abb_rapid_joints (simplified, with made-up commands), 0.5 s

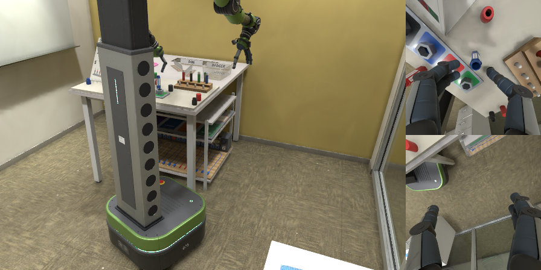R joints -11 42 34 8 -116 12, 601 -101 974, 0 0 -100, 100 0 0, 126, tips 0 -75 146, 12 74 147, -12 74 147. L joints 40 -15 97 39 -69 104, 356 369 890, -1 1 -100, 90 -44 -1, 48, tips 0 33 145, 12 -32 147, -12 -32 146. Torso joints 829. Base. Camera -912 -1176 1437, 66 60 -45, 68 -74 2
T_ROB_R: MoveAbsJ [-11.5,41.8,34.5,8.1,-115.5,12.4], v10, fine, tool0;
T_ROB_R: g_MoveTo 126.1;
T_ROB_R: Set_thumb [0.0,-74.8,145.6];
T_ROB_R: Set_index [11.5,73.6,146.7];
T_ROB_R: Set_middle [-11.5,73.6,146.7];
T_ROB_L: MoveAbsJ [40.0,-14.6,96.8,38.6,-68.7,103.7], v10, fine, tool0;
T_ROB_L: g_MoveTo 48.0;
T_ROB_L: Set_thumb [0.0,33.2,145.4];
T_ROB_L: Set_index [11.5,-32.1,147.0];
T_ROB_L: Set_middle [-11.5,-31.8,146.3];
Set_torso [828.7];
Set_base [0.0,0.0,0.0];

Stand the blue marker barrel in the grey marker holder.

T_ROB_L: MoveAbsJ [39.0,-13.6,94.3,39.9,-68.5,101.2], v30, fine, tool0;
T_ROB_L: g_MoveTo 47.9;
T_ROB_L: Set_thumb [0.0,32.6,145.4];
T_ROB_L: Set_index [11.5,-32.2,147.0];
T_ROB_L: Set_middle [-11.5,-31.3,146.2];
Set_base [-0.2,0.1,0.0];
